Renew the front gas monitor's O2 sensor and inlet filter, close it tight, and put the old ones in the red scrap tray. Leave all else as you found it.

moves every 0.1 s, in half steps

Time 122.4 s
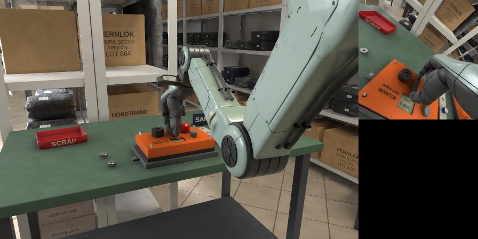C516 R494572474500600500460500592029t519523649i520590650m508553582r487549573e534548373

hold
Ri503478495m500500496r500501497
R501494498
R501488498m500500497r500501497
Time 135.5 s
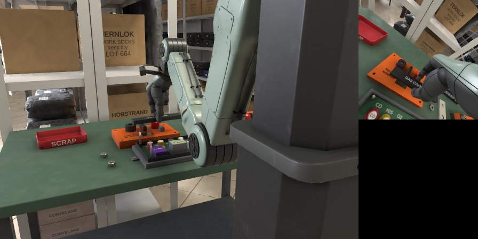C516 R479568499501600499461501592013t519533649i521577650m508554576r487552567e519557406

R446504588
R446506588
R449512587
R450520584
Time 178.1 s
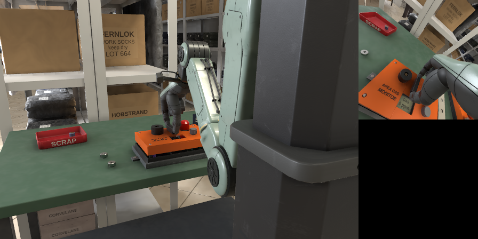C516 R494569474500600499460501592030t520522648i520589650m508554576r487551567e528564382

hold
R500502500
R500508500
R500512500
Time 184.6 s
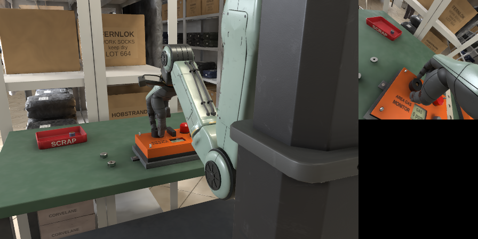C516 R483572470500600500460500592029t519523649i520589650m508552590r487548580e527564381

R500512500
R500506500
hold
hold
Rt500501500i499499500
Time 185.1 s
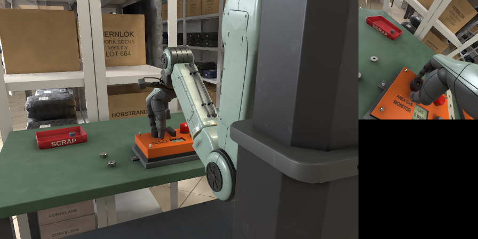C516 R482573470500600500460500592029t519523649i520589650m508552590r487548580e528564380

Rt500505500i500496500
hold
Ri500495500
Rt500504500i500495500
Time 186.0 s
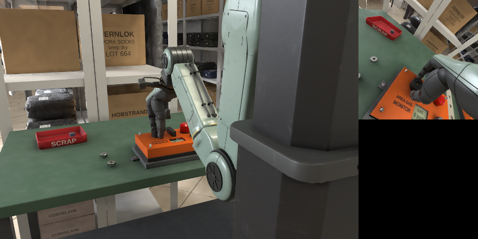C516 R482572470500600501460499592022t519526649i520582651m508552590r487548580e528564380

Rt501507499i501492498m500500499
Rt502520496i503481494m500500497r500500497
Rt503533491i505471489m500499496r500500496
Rt503535489i505468487m500500496
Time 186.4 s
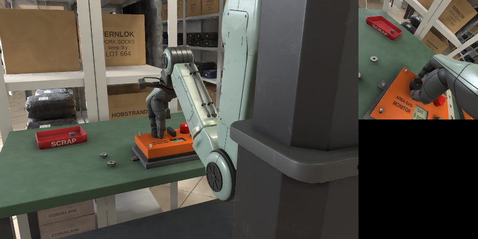C516 R482572470500600500460500592019t520527649i521579650m508552587r487548577e528564380

Rt503536488i505468487m500500496r500500497
Rt503535489m500500496r500500497
Rm500500496r500500497
Ri506467487m500500496r500500497
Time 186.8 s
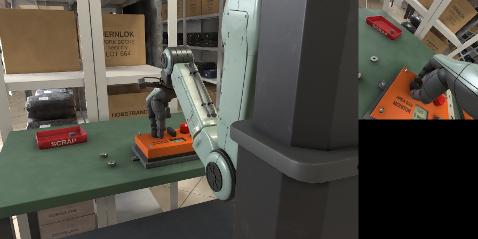C516 R482572470500600500460500592018t519528649i520579650m508552582r487548573e528564380

Rm500500496r500501497
hold
R497502501494498498500m500501497r500501497
R497502503489498496500
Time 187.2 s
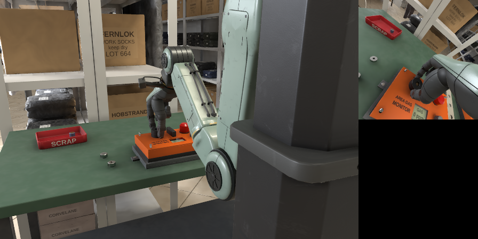C516 R483572470501600499461502592018t520529649i526579650m508553578r487550570e527564381

R496500505485498494500
R496500505481500493500t508534489m500501499r499502499
R498500506483500493500
R499500504488498493500t511534489
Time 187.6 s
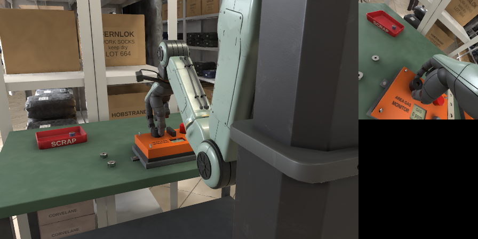C516 R482572471505599487461514591018t516529648i527578650m508554576r486551568e523562390

R498498499499498497500
R500496494511500504500
R503494493512500507500t510535488
hold
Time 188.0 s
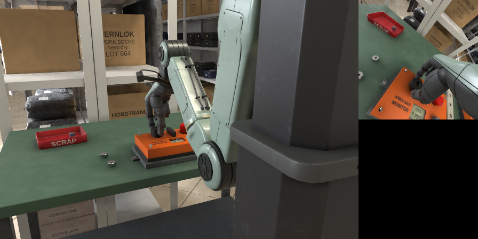C516 R482571470504600491460509591018t519529648i527578650m508554576r486552568e525563387

R501500498502500501500
R498500499
hold
Rt509535488
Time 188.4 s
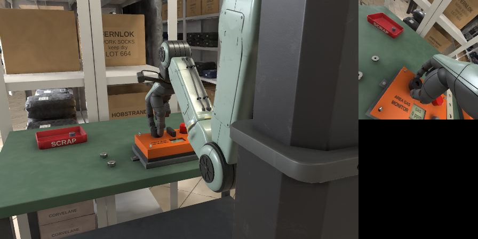C516 R483571470503600492460509591018t520529648i527579650m508554576r486552568e525563386

hold
hold
hold
hold
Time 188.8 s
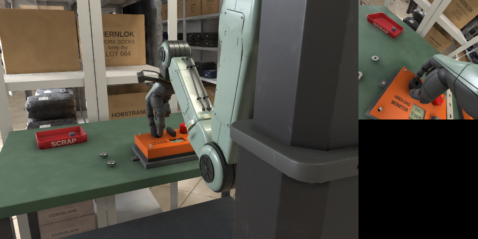C516 R483571471503600492460509591019t522529649i527579650m508554576r486552568e525563386

R499488497509500504500
R500476496517500507500
R500470496
R496472505504500501500
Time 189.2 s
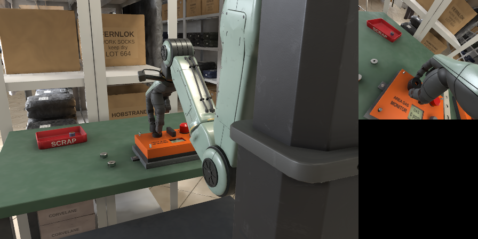C516 R483567470501600500460500592019t526528649i527579650m508554576r486552568e526563384

R484484537
R471498568
R463514582
R462528582
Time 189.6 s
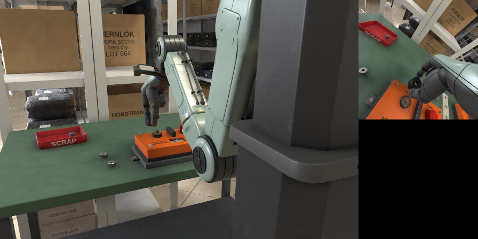C516 R477566483501600500460501592019t526528649i526579650m508554576r486552568e521561395

R466544575
R470556566502502501500
R481566544
R492568520
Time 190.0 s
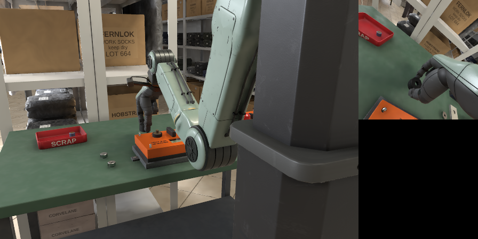C516 R470578497501600499460501592019t526528649i526579650m508554576r486552568e518559401

R498550506
R500526500
R501516498
R501512498t503527492i499472489
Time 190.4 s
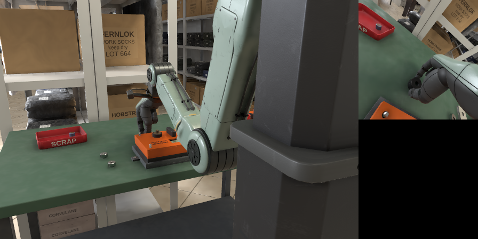C516 R470586497501600500461500592019t526528649i526579650m508554576r486552568e519560399

R500506500t501509498i499491498
Rt499500500i501500500
Rt499500500i502501500
Rt499500500i501501500
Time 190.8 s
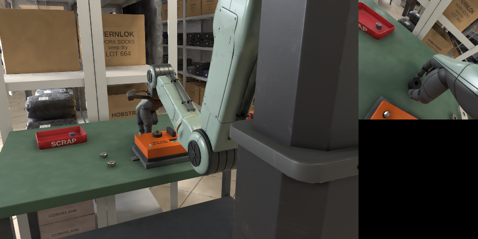C516 R470586497500600500461500592022t526526649i526580651m508554576r486552568e519560398

Rt500500499i501500500
Rt500498500i501502500
Rt498495500i499508500m500499504r500499503
Rt496493500i497511499m500500507r500499506
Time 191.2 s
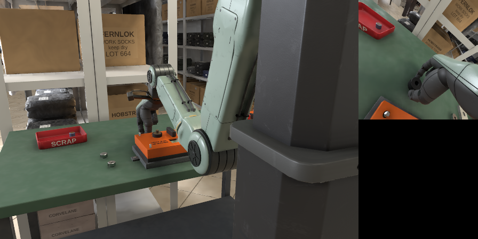C516 R470586497500600500461500592025t525524649i526583651m508554577r486551568e519560398

Rt495497500i496511499m500500507r500499506
Rt496501500i494506499m500500507r500499506
Ri496499500m500499506r501499505
Rm500499505r501498505
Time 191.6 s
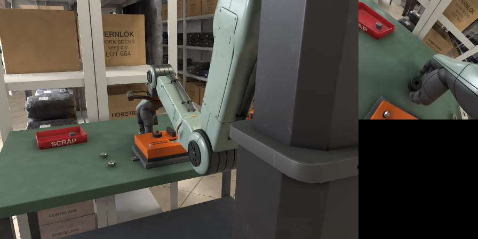C516 R470586497500600500461500592032t520522649i520593650m508553586r486550576e519560398

R500500500i500497500
hold
R500496500t499500500i500499500
R500476500
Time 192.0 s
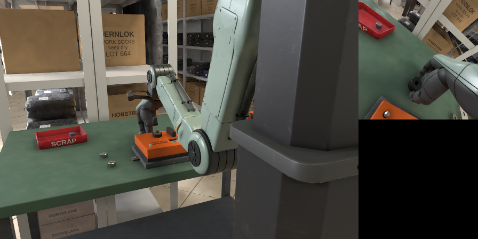C516 R470586497500600500461500592030t520522649i520590650m508553589r487548580e519560398

R500456500
R500452500m500500501
R500456500
R500458500
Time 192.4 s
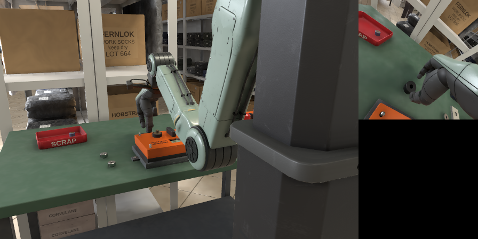C516 R470576497500600500461500592030t519522649i520590650m508552590r487548580e518559402

R500460500
R500476500
hold
hold
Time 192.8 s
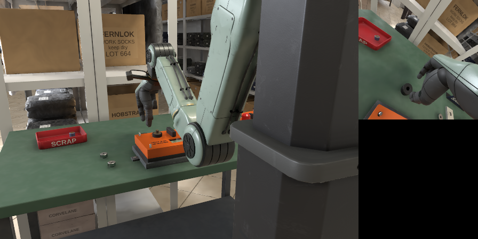C516 R470571497500600500461500592030t519522649i520590650m508552590r487548580e517558404

hold
Rt500499500i500502500
Rt500492502i499510502
Rt500479502i499522502
Rt500471499i500529498
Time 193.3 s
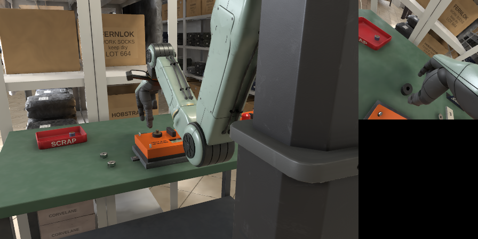C516 R470571497500600500461500592053t519508651i519608652m508553590r487548580e517558404

Rt500474497i501523496
hold
hold
hold
hold
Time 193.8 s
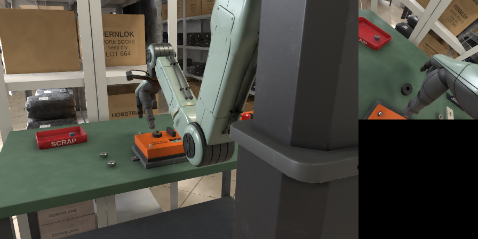C516 R470571497500600500461500592082t519487648i520625648m508553590r487548580e517558404

R512496479502500501500t500506501i500493502
R528492457t500509501i500489502
R537490439502500501500t500512501i500487501
R542488431504500501500t500511500i500489500
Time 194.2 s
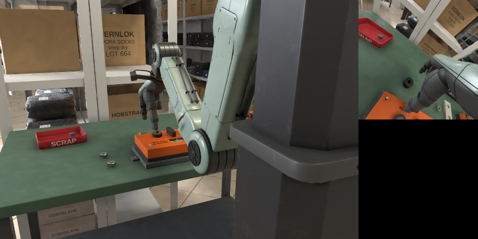C516 R475569489500600502461498592067t520496649i520614650m508553590r487548580e520560397

R542488431504500501500t500511500i500490500
R539490434501500503500t500509500i500490498
R533492442t501508497i500489492
R528494455500500500500t501510490i501490486
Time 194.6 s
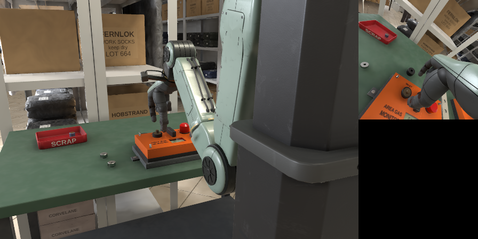C516 R484567475498600504461495592046t519510648i520599647m508553590r487548580e527563383

R517496474t502511484i502491483
Rt502509483i502491488
Rt501508489i501491495
Rt500508495i501490499
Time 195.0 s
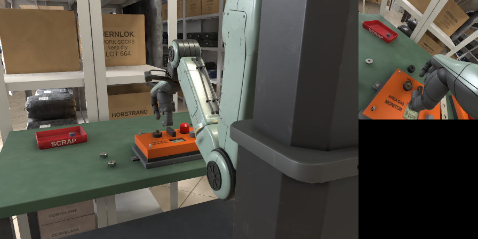C516 R486566472498600505461495592027t522523630i522586630m508553590r487548580e528564380

Rt500509499i501490500
Rt501508500i501495500
Rt501505500i501495500
Rt500506500i500496500
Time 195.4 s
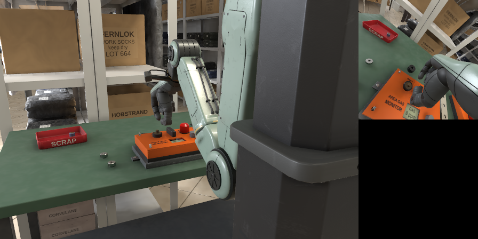C516 R486566472498600504461495592013t523533629i524577631m508553590r487548580e528564381

Rt500501500i500499500
Rt500502498i501494498m500500498r500500499
Rt500498500i500499500m499500500r499500500
Rt500502500
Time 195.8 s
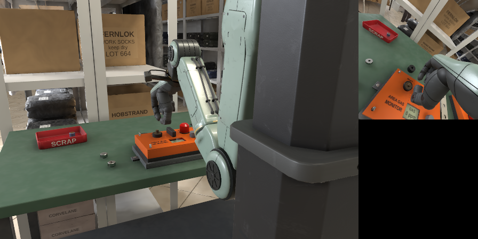C516 R486566472498600504461495592008t522535628i524572630m508553589r487548579e528564381

Rt500502500i500499500m500500501
Rt501509497i502492497m500500497r500501498
Rt500502500i500501500m501500500r501500500
Rt500502500i500499500
